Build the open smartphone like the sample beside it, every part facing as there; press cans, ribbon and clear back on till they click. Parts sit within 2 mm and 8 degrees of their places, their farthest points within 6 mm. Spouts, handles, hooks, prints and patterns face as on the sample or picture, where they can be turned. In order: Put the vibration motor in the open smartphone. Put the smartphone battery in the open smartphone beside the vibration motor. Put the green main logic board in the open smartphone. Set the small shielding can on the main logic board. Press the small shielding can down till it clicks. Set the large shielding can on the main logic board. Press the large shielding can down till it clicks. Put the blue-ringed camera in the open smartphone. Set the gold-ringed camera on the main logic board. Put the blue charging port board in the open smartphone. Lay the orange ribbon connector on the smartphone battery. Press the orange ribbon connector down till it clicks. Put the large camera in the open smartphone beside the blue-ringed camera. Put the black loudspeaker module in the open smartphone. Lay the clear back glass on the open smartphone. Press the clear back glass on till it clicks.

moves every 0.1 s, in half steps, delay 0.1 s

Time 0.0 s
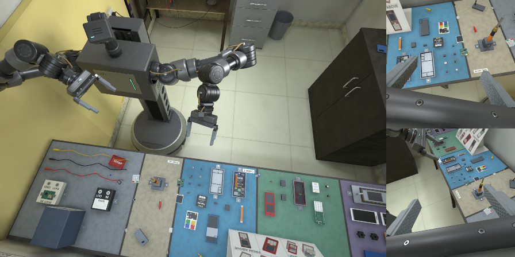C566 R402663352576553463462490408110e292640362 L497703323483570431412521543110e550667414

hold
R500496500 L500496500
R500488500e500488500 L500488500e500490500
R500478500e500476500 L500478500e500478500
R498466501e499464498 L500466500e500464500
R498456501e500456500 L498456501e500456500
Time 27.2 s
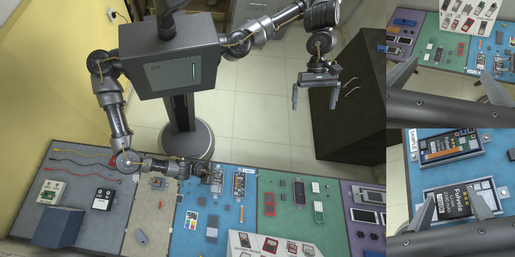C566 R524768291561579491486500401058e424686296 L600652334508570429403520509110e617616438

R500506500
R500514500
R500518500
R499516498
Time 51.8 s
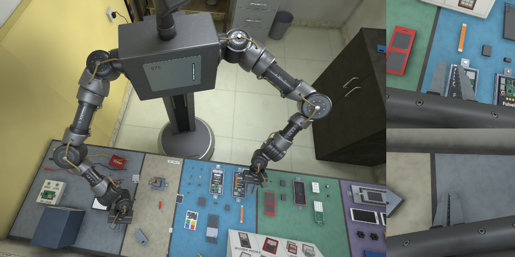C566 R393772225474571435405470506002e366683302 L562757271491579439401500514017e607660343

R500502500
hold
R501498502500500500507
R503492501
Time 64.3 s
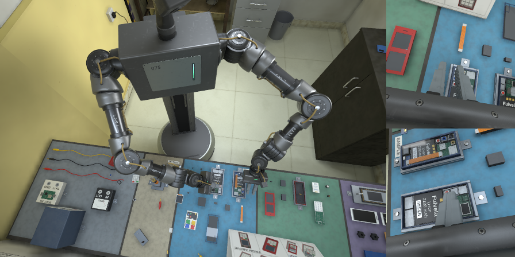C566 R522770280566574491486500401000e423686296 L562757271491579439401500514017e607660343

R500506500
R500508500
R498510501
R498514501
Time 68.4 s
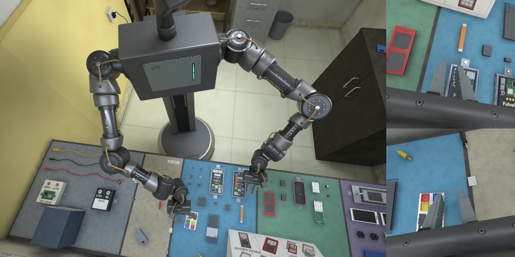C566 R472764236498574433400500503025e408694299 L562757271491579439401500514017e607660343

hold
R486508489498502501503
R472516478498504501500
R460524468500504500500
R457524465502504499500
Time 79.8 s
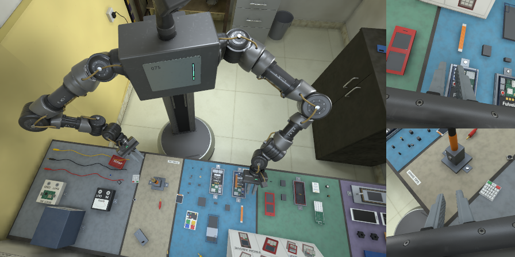C566 R414753313552571452432500426020e323671341 L562757271491579439401500514017e607660343

R388520483500518500500
R388526478500518500500
R394528478498516501500
R403530482497516499500
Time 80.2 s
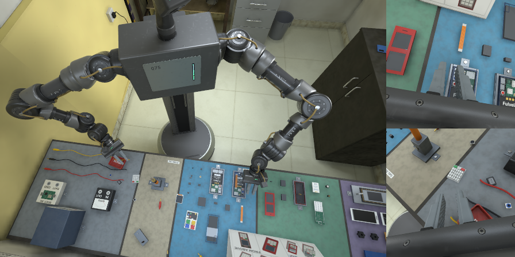C566 R392757311546570446424500435020e317662350 L562757271491579439401500514017e607660343

R422530491497514499500
R445528500500510500500
R470518503
hold
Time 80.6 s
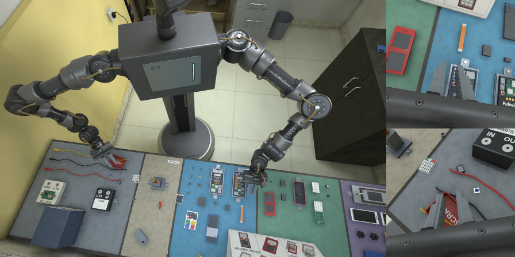C566 R375763308542569441418500442020e316660352 L562757271491579439401500514017e607660343

hold
R502500499
hold
hold
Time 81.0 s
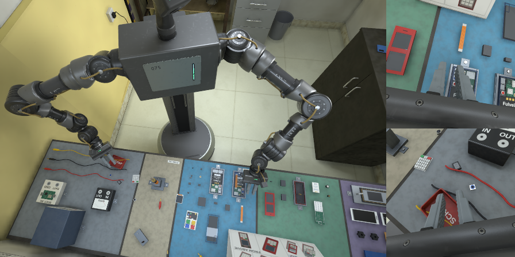C566 R374764308541569441418500443020e316661352 L562757271491579439401500514017e607660343

R495508485
R488516470
R485522459e509512478
R484524457
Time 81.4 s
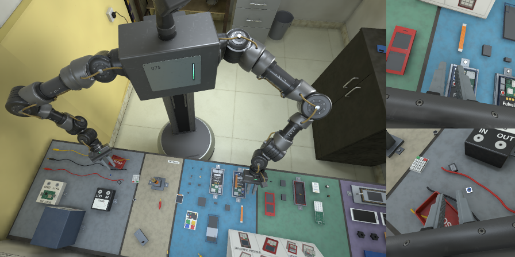C566 R373766305541569441418500443020e317662351 L562757271491579439401500514017e607660343

R485524459
R486522467
R488520475
R491518482
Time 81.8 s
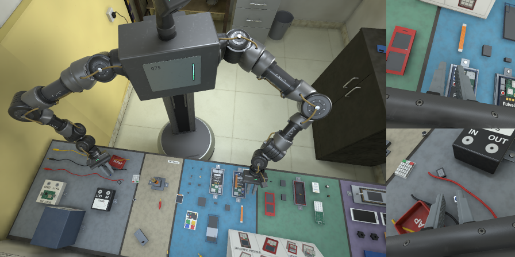C566 R370771297541569441418500443020e319664347 L562757271492579439401500514017e607660343

R497516490
R497512495
R499506498
hold
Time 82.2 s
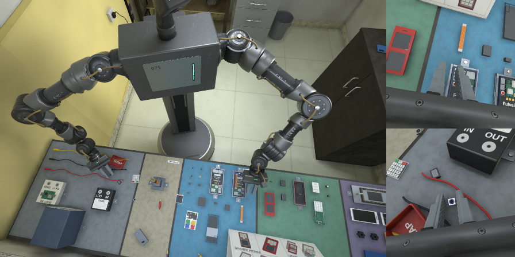C566 R369774295541569441418500443020e320667346 L562757271491579439401500514017e607660343

hold
R500500500500500500497
R500500500500500500496
hold
R500500500500500500497
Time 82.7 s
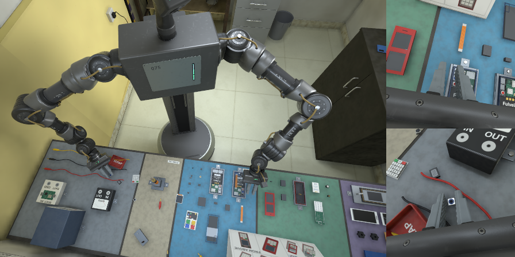C566 R369774295541569441418500443016e320667345 L562757271491579439401500514017e607660343

hold
R500500500500500500497
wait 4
R500492500
R503484501
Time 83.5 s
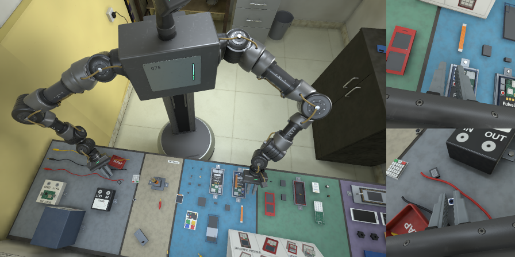C566 R369774295541569441418500443011e320667345 L562757271491579439401500514017e607660343

R510466506500496500500
R524452513500494500500
R552448526500490500500
R583456540500486500500
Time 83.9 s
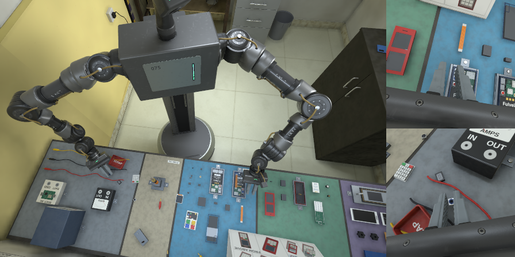C566 R371768296542569442419500441011e318663347 L562757271492579439401500514017e607660343

R600464547500484500500
R604470550500484500500
R604472550499484498500
R604474550499484498500e516532479
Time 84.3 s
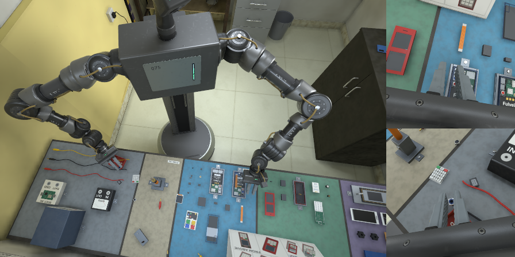C566 R389760305547570446425500434011e318662348 L562757271491579439401500514017e607660343

R605476547500484500500
R608476541500484500500
R610480530500484500500
R613484515499484498500
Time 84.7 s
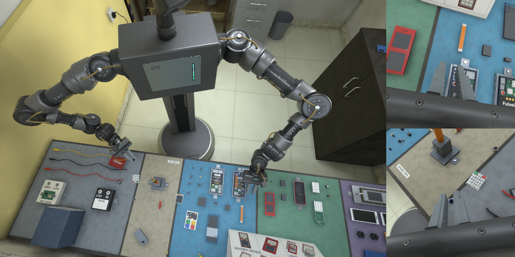C566 R409755314553569451433500426011e322669343 L562757271492579439401500514017e607660343

R613490495499484498500e555558438
R614494479502484499500 Le497494495
R611496467502486499500
R610498461500486500500
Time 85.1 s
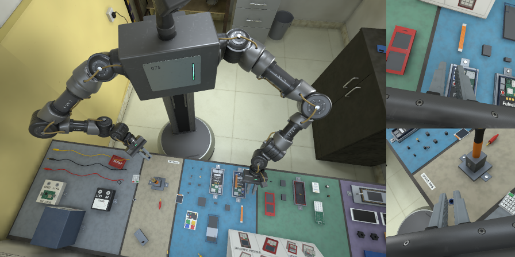C566 R432753315558569457441500419011e332681332 L562757271492579439401500514017e607660343

R607500460500484500500
R607498460500484500500
R607500460501484502500e598498409
R608500462501484502500e604492412
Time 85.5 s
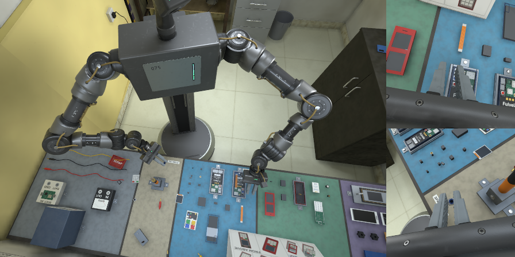C566 R454753307563569464450500414011e349685316 L562757271492579439401500514017e607660343

R607500460500484500500e606486420
R605500461500486500500
R608500462500486500500
R608498462500484500500
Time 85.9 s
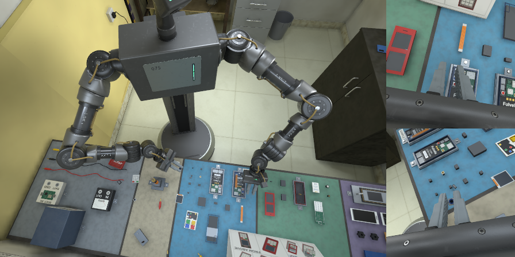C566 R475753299566569470459500409011e369684301 L562757271492579439401500514017e607660343

R607498460500484500500
R605498461501484502500
R607500460501486502500
R603506460500486500500
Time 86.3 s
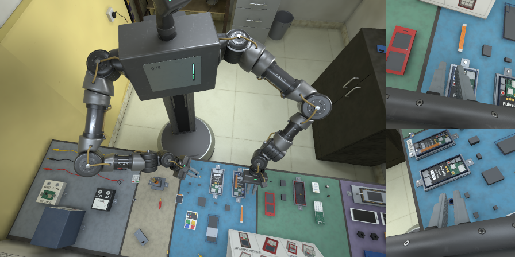C566 R497753292569569478469500405011e390682293 L562757271492579439401500514017e607660343

R597520456500486500500e599498495
R588536451500484500500e598504502
R569550454500486500500e586516512
R552558464500488500500e572526521
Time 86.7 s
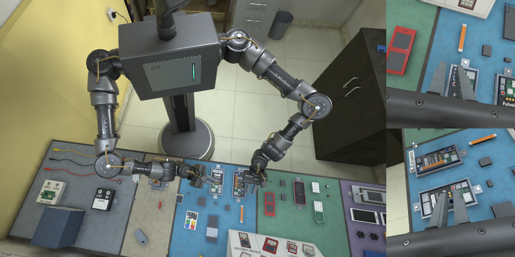C566 R517757283570570485479500402011e411681291 L562757271492579439401500514017e607660343

R540552477499492498500e560524523
R530538488497494499500e547520520
R518520496
hold
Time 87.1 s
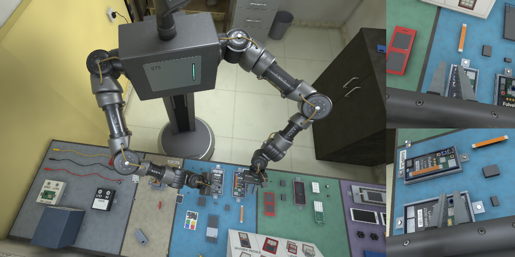C566 R526767278572569490486500401011e424685295 L562757271491579439401500514017e607660343

R498500501500500500500
hold
hold
R500500500
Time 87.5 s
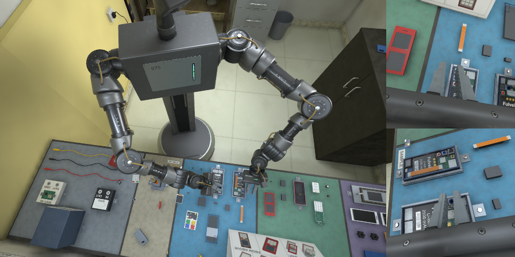C566 R527767278571569490486500401011e425686296 L562757271491579439401500514017e606660343

R500502500
R500508500
R501514502
R501514502
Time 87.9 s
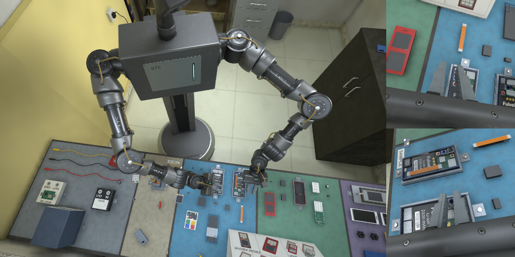C566 R527769278571569490486500401011e425686296 L562757271491579439401500514017e606660343

R500512500
R499510498
R500506500500500500505
hold
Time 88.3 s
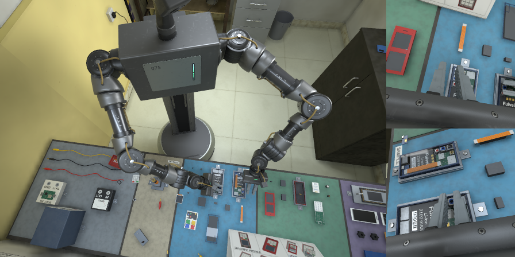C566 R527771278571569490486500401011e426688297 L562757271491579439401500514017e606660343

hold
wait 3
R500494500
R497484499 L495500503
R493460499500504500500 L472500511
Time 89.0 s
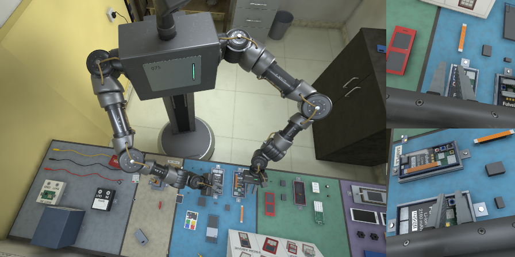C566 R527771278571569490486500401016e426688298 L562757271491579439401500514017e606660343

R484438499500506500500 L442500523
R469416499500510500500 L414500534
R450406497501514502500 L399500539
R438400496501518502500 L394502542
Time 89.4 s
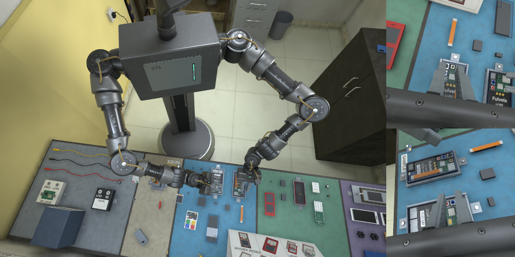C566 R524760278571569487482500402016e419682293 L552757275491579439401500514017e604662340

R434400496501518502500 L392504543e446528457
R435402498501516502500 L394508542e438530454
R434400496501516502500 L394510542
R429404496501516502500 L395514544
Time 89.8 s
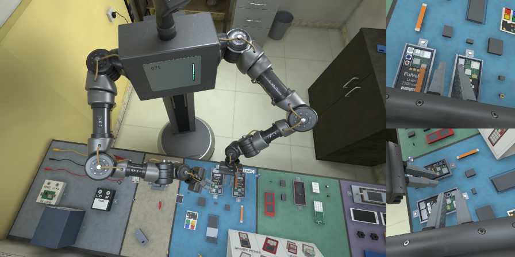C566 R511740277568570479470500404016e404670287 L531758283491579439401500514017e594667332

R425406496501518502500 L394514542
R413422495501518502500e427430495 L400518541
R402438494501518502500 L409522537e420554481
R389464495503518501500 L428526530
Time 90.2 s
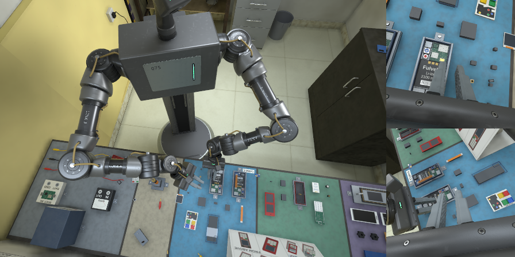C566 R497722276565570471459500409016e391657285 L510761290491579439401500514017e579677326

R385480495503518501500 L448524521
R379496493502516504500 L472518511
R381498493502516504500
R380502495501518502500
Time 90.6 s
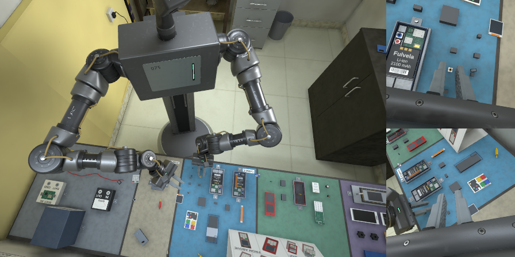C566 R474717274560571464449500414016e371651289 L499766295492579439401500514017e569685324

R380502495501518502500e398494560
R378502494501518502500e399488566
R379502493501518502500
R385518495503516501500
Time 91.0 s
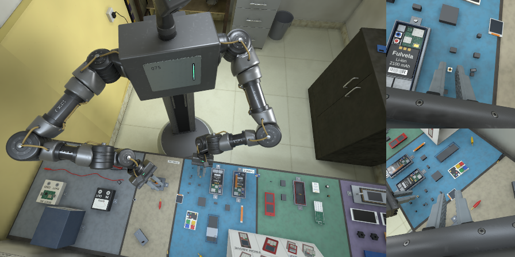C566 R450717273554572457439500421016e350650301 L499766295491579439401500514017e569685324

R394538495503516501500
R416568496501518502500
R441594497501518502500
R465612497501518502500e498562519
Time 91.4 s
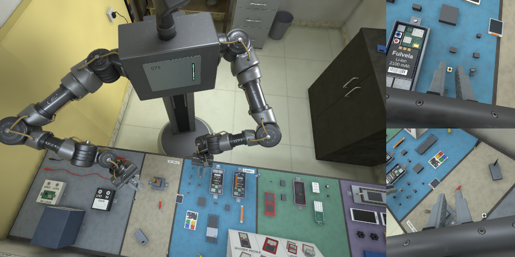C566 R429723272549573452430500429016e335653315 L499766295491579439401500514017e569685324

R479616497500518500500e511564508
R481610498500516500500e515560504
R478602500500516500500
R471580500500512500500
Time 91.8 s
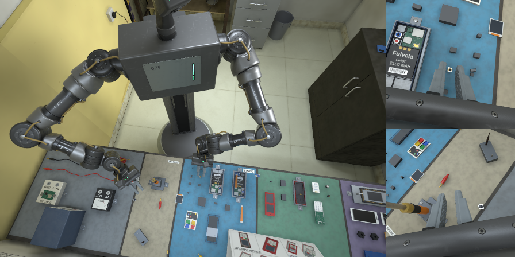C566 R423746271542574448422500438016e336665318 L499766295491579439401500514017e569685324

R469558499500510500500
R478528500
hold
hold
